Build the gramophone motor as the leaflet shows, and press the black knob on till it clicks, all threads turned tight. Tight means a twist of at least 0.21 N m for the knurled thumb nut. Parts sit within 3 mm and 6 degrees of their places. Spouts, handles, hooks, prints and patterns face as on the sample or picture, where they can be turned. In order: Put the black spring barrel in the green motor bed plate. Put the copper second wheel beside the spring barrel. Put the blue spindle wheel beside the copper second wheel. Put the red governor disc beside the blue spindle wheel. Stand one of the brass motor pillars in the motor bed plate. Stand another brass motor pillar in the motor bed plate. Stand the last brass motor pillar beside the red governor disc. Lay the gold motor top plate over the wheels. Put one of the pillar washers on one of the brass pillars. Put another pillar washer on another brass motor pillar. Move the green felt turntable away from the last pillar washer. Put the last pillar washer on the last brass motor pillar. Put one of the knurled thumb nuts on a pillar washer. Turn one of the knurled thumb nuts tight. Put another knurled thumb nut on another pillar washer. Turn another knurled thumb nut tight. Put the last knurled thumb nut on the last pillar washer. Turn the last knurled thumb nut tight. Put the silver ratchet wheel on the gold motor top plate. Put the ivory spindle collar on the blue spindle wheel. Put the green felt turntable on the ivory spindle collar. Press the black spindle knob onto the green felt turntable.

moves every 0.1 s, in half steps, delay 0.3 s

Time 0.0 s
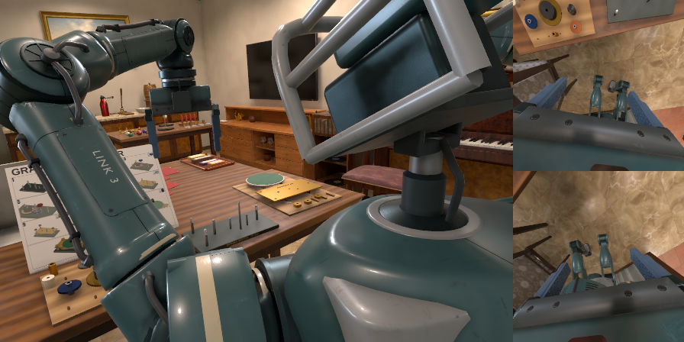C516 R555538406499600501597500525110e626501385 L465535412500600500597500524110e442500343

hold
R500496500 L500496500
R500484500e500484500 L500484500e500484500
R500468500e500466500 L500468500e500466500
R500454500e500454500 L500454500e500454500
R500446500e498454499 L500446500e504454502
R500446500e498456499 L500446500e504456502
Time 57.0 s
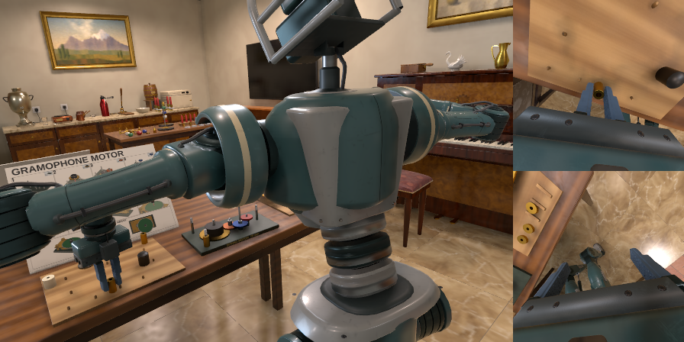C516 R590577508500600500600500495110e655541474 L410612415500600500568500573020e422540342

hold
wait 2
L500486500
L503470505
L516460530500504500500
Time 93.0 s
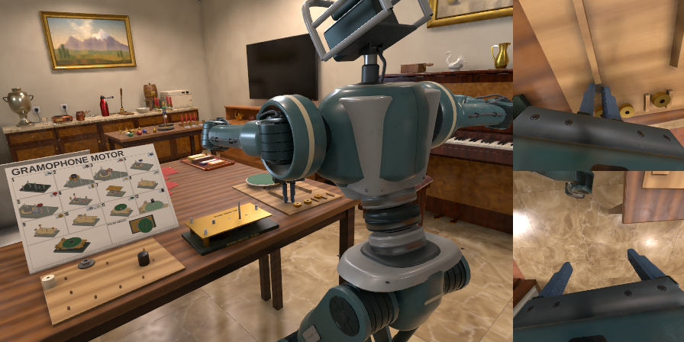C516 R620577540500600500426500567101e685540507 L525612535500600500599500513014e469539487

L418472442500484500500e426474433
L409484434500482500500e422484419
Re500504500 L409486431499482499500e429488412
R500500500 L410488430499482499500e437488408
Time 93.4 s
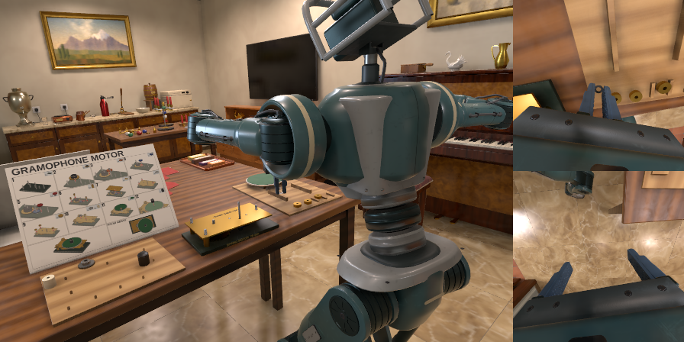C516 R620577540500600500426500567101e685540506 L512602527500600500598500520014e457533477

L414488428499482501500
L418486424499482501500
L423488418499484501500
L426486412500484500500
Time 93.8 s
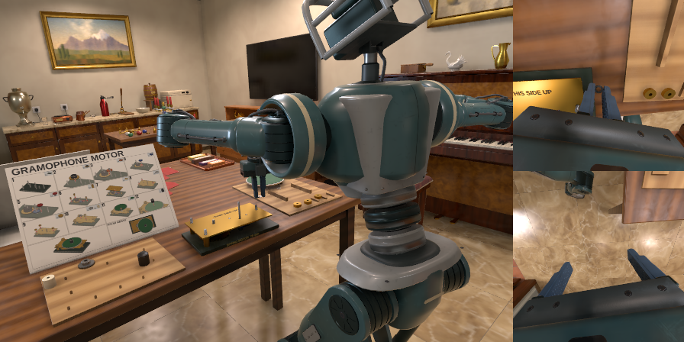C516 R620577541500600500426500567101e685539506 L493599512500600501594500533014e443530457

L430486410500484500500
L436486407499484499500
L440486406497484500500
L443488405499484501500
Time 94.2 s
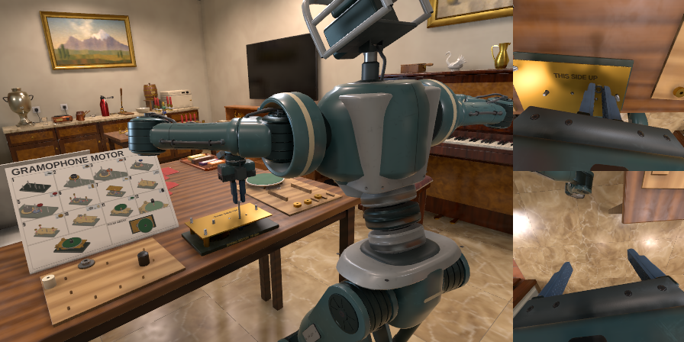C516 R620577540500600500426500567101e685539506 L478596494500600501590499544014e436530432

L442488403499482501500
L445492405500484500500
L452498416500486500500
L467514444499490501500e529516429
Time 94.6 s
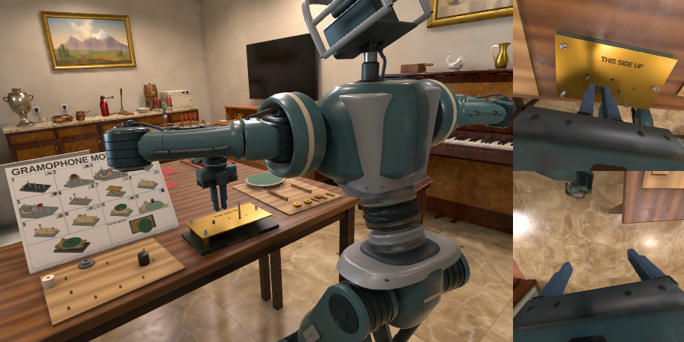C516 R620577540500600500426500567101e685539506 L465594474500600501584500555014e437531404

L484526473
L497522492
L499508499
hold
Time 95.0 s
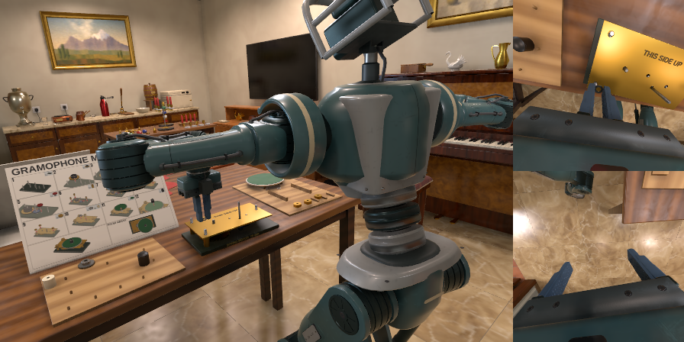C516 R620577540500600500426500567101e685540506 L458596461500600500580500561014e443534388

hold
L505506494
L508510488
L507512490
L503510497
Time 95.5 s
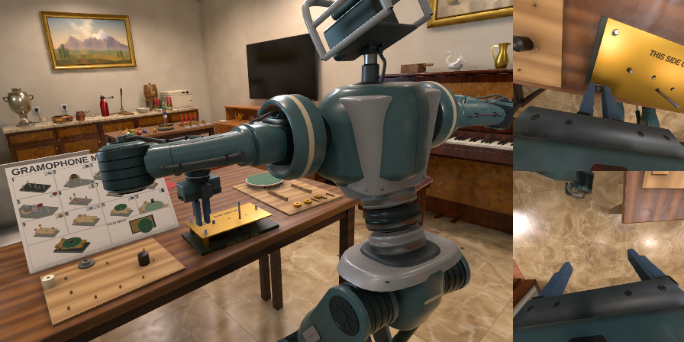C516 R620577540500600500426500567101e685540507 L458597461500600500580500561014e443534387

L500510500
L500508500
L500506500
L500504500
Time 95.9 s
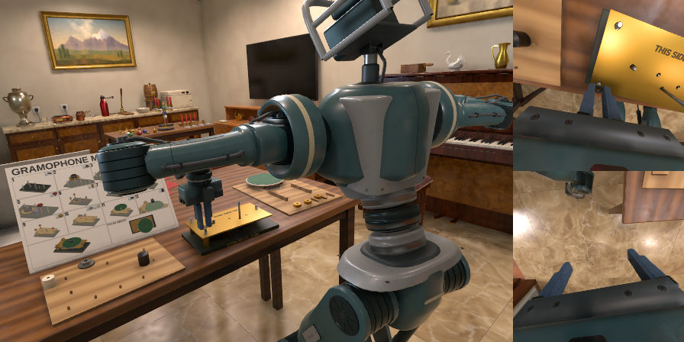C516 R620577540500600500426500567101e685540507 L459600460500600500580500561014e444534387

L499504501
L499506501
L500510500
L500516500
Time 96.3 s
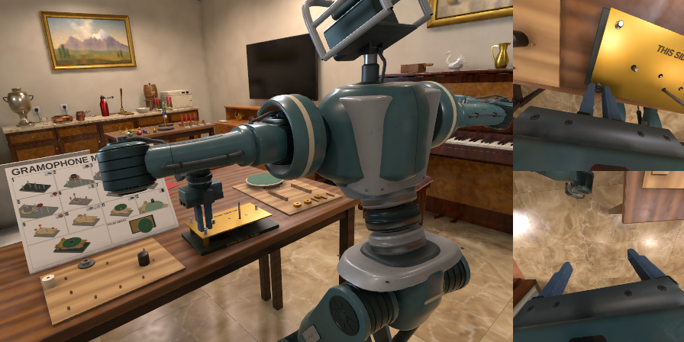C516 R620577540500600500426500567101e685540507 L459601460500600500580500561014e444534387

L500516500
L500514500
L500508500
hold
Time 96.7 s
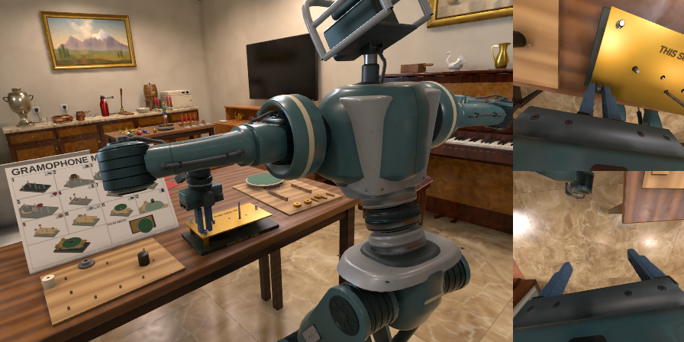C516 R620577540500600500426500567101e685540507 L459603460500600500580500561014e443534387

hold
R488504505500484500460
R469510510500466500460 L500502497500500500511
R446516518500444500460
